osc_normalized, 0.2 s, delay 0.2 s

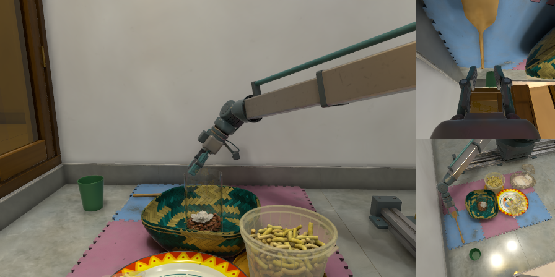R 801 673 110, -8 59 -80, -99 -16 -2, 36. Camera -208 555 450, 97 6 -23, 6 -100 -1

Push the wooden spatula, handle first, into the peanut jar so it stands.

[-0.001, 0.000, -0.002, 0.007, 0.002, -0.006, 0.24]
